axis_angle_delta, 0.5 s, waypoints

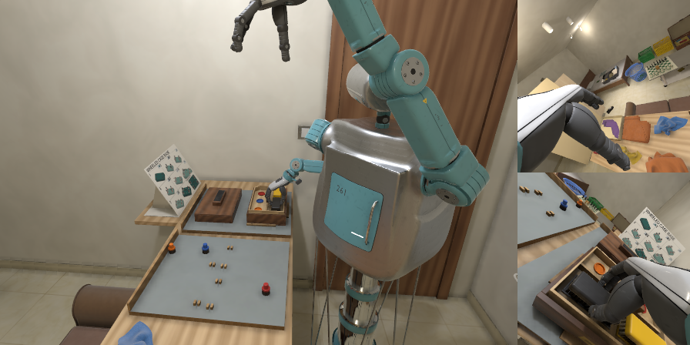R -3 -562 100, 2 2 -100, 79 -61 0, 35, tips 15 21 124, 24 71 125, 6 71 125. L 441 8 828, 20 0 -98, -98 0 -20, 96, tips 15 12 123, 21 -106 124, 4 -106 125. Base. Camera 801 566 847, -49 -78 -39, -85 53 -1

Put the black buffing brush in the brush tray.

right position: 0.4 0.1 1.3; rotation: 0.72 0.70 0.04 0.7; gripper: 4.3; thumb: 0.0 -0.4 0.0; index: 0.0 0.4 0.0; middle: 0.0 0.4 0.0
left position: 0.0 0.0 0.0; rotation: 0.12 0.99 0.01 0.6
base: 0.0 0.0 -0.1
